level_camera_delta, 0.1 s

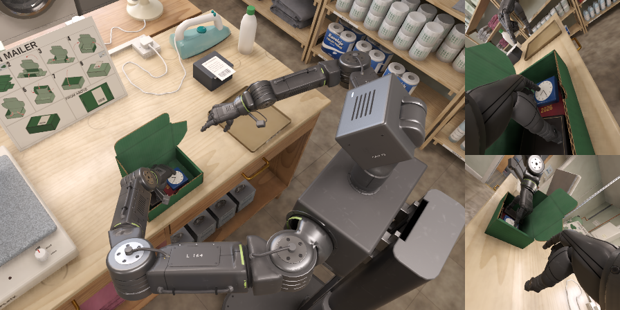R 24 969 752, -31 95 3, -91 -29 -28, 48, tips 13 -1 105, 13 81 106, 5 37 62, -9 33 56, -18 32 50. L -120 1049 581, 2 100 6, -42 6 -91, 61, tips 13 10 103, 12 -89 104, 5 -37 62, -8 -34 55, -18 -33 50. Base. Camera 1945, 7 83 56, 100 -9 0

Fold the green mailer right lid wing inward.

R454509527500500500494t500505500i500496500m500500500r500500500l500500500 L500505500500500500485t501497501i500503501m500500500r500500500l500500500 B500500500
